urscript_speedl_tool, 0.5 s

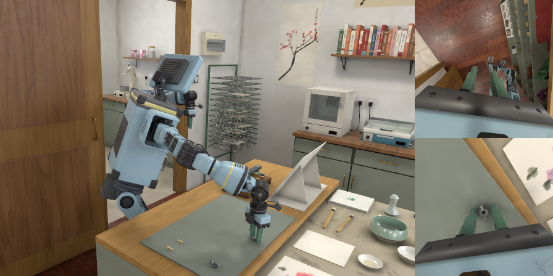R 226 722 1160, -1 100 0, 42 0 -91, 33. L -102 502 2164, 0 100 0, 33 0 -94, 30. Base. Camera 742, 1 26 97, 100 -4 0

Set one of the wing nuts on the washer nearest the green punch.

speedl(in_tool([-0.001, -0.001, -0.001, -0.01, 0.00, 0.01]), a=5) # right
rq_move(232) # right
speedl(in_tool([0.000, 0.000, 0.000, 0.00, 0.00, 0.00]), a=5) # left
rq_move(185) # left
set_base([0.000, 0.000, 0.000])
